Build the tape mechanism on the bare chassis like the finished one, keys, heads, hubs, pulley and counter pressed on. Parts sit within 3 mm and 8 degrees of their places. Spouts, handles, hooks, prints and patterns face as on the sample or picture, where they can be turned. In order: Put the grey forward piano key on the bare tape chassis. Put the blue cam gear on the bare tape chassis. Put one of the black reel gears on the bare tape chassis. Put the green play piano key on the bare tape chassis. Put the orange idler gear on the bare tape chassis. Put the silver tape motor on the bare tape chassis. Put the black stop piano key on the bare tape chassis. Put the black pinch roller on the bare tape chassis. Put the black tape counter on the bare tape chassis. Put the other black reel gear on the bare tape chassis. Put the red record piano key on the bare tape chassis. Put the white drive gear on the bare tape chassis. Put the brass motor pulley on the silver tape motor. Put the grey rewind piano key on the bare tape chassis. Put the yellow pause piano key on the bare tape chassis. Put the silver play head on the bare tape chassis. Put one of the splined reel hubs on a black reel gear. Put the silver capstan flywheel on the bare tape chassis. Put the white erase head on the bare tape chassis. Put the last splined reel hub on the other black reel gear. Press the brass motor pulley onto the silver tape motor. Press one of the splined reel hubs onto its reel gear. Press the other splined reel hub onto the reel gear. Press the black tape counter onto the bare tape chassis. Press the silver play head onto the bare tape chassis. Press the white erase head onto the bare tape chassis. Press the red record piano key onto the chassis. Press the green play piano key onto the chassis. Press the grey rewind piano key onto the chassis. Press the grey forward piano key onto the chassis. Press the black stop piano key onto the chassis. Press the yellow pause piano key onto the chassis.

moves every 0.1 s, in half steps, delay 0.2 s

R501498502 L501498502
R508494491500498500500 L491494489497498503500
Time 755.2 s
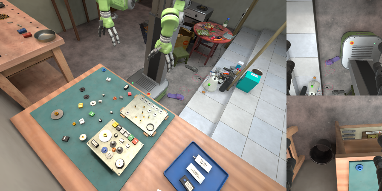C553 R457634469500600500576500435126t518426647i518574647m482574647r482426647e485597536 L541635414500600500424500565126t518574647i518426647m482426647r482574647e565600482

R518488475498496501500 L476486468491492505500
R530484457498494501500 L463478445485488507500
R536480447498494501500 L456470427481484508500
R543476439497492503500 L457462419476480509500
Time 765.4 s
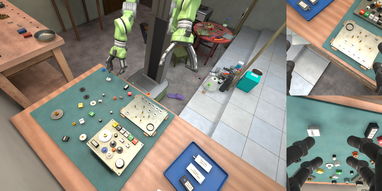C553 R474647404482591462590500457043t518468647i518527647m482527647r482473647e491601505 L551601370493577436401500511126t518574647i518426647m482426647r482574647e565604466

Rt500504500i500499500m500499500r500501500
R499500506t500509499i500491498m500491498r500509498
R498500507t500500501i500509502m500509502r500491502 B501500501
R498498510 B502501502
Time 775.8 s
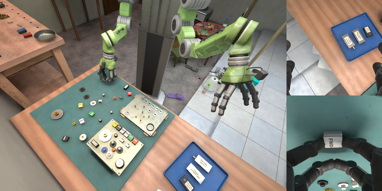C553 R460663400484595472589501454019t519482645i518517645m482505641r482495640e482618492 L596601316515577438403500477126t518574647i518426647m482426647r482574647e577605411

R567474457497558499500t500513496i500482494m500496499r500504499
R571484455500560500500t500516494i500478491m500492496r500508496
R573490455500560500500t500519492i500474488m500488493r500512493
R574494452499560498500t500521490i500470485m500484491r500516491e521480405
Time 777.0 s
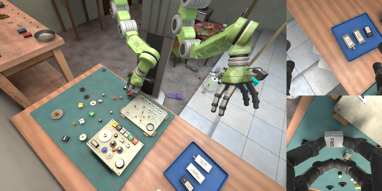C553 R502657374466594504489500401019t519483645i518518645m482505641r482495641e495600440 L596601316515577438403500477126t518574647i518426647m482426647r482574647e577605411

R576498458497558499500e549456412 Le499498498
R572500459497554499500
R551506471497540499500
R528508483497524497500
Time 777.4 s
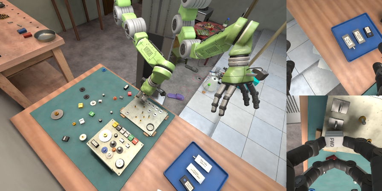C553 R518657365470594517450500413019t519483645i518518645m482505641r482495641e505589422 L596601316515577438403500477126t518574647i518426647m482426647r482574647e577605411

R508510497
R501504502t500519491i501470485m500486492r500514492
Ri501469485r500515492
Rt500522490i501466482m500482490r500518490
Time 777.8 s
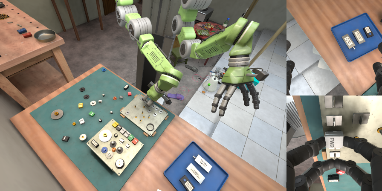C553 R524658361474594521437500422019t519483645i518518645m482505641r482495641e507587418 L596601316515577438403500477126t518574647i518426647m482426647r482574647e577605411

Rt500525488i501463479m500479487r500521487
R499498503i501463479
R499494503499498498500i501463479
R498496501i501463479
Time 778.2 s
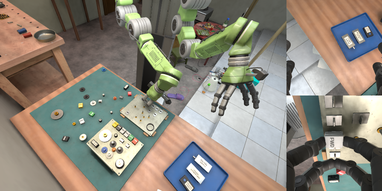C553 R524658361474594521437500422019t518483645i518518645m482505641r482495641e507587418 L596601316514577438403500477126t518574647i518426647m482426647r482574647e577605411

R498502501t500519491i501470485m500486492r500514492
R497514503t500512495i502479491m500495497r500506497
R498520505t500510496i502482493m500498499r500502499
R496518506t500513495i502479491m500494497r500506497
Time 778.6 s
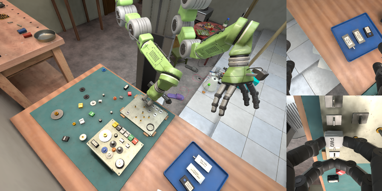C553 R524658361475595520438500422020t519482645i518518645m482505641r482495641e507587418 L596601316514577438403500477126t518574647i518426647m482426647r482574647e577605411

R498512505t500517494i502475489m500489495r500510495
Rt500520492i502472487m500486493r500514493
R501506504t500522490i502468484m500483490r500517490
Rt500518492i501474488m500486492r500514492
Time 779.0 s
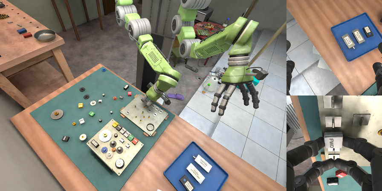C553 R523660361475595520438500422020t518482646i518518645m482506641r482494641e507588418 L596601316515577438403500477126t518574647i518426647m482426647r482574647e577605411

Rt500506498i500491497m500495498r500505498
Rt500499500i500501500m500501500r500499500
Rt500498500i500501500m500502500r500498500
Rt500498500i500501500m500502500r500498500
Rt500498500i500501500m500502500r500498500
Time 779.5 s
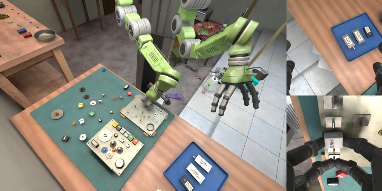C553 R523660361475595520438500422023t518481646i518520646m482507642r482493642e507588418 L596601316515577438403500477126t518574647i518426647m482426647r482574647e577605411

Rt501497500i500503500m500503500r500497500
Ri500504500
Rt501500500i500504501
Rt500501500i500504501
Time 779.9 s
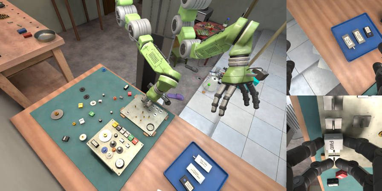C553 R524660361475595520438500422027t518477646i518520645m482509641r482491641e507588418 L596601316515577438403500477126t518574647i518426647m482426647r482574647e577605411

R497498503
R495484504e498500501
R488470507500498500500i500503501e493506509
R460472519501492502500t500499500i500500501m500507502r500493502e476522528
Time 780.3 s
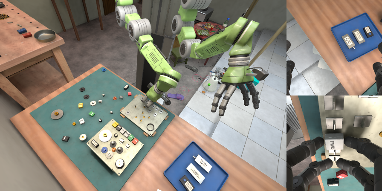C553 R523659362475595520438500422030t518478646i518524645m482510642r482489641e507589418 L596601316514577438403500477126t518574647i518426647m482426647r482574647e577605411

R427484535501486502500m500510504r500490504e459532547 Le500502500
R405494549503480503500t500498501m500510504r500490504e450536561 Le499504498
R401496555503478503500m500508503r500493503
R400500558503478503500r500495501
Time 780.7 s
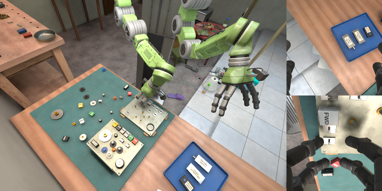C553 R511655367472594518445500416031t518477646i518524646m482519645r482481645e499594428 L596601316514577437403500477126t518574647i518426647m482426647r482574647e577605411

R402500559502480506500r500497501
R406500564502480506500
R409500567502478506500m500501500
R409500571504478505500
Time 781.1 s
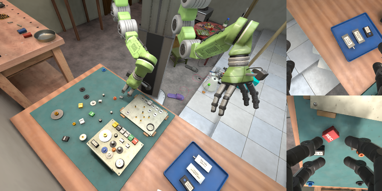C553 R491655379468594514458500409032t518476647i518524646m482523646r482476646e489601444 L596601316514577438403500477126t518574647i518426647m482426647r482574647e577605411

R412500574504480505500
R415500577501480504500
R418500580501478504500
R424500583502478506500e481528594
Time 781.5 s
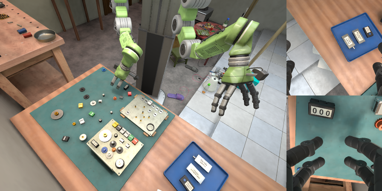C553 R474655393464593510473500404032t518476647i518524646m482524646r482476647e482607462 L596601316514577438403500477126t518574647i518426647m482426647r482574647e577605411

R427500586502480506500e488528596 Le499496504
R430500589502480506500
R433500590502478506500
R437502591502480506500
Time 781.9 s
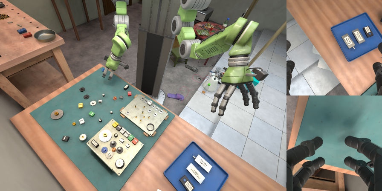C553 R459655410461592504488499401032t518476647i518524646m482524646r482476647e479612483 L596601316514577438403500477126t518574647i518426647m482426647r482574647e577605411

R445502584501482504500
R462508560501488504500
R479512535501492504500
R491510516
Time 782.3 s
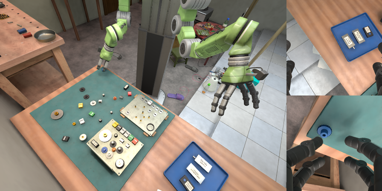C553 R448656426459591499500500400032t518476647i518524646m482524646r482476647e482613501 L596601317514577438403500477126t518574647i518426647m482426647r482574647e577605411

hold
hold
hold
R501500502
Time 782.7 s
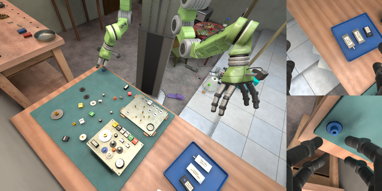C553 R446657428458591499502500400032t518476647i518524646m482524646r482476647e483613503 L596601316515577438403500477126t518574647i518426647m482426647r482574647e577605411

hold
hold
R503502501
hold
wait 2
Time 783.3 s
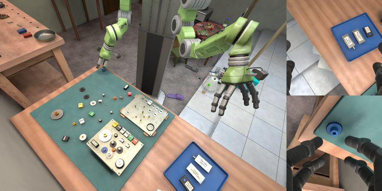C553 R447657428458591499502500400032t518476647i518524646m482524646r482476647e483613503 L596601316515577438403500477126t518574647i518426647m482426647r482574647e577605411

R498504501
R498508501
R498516501e502516499 Le500498500
R501520502
R501518502
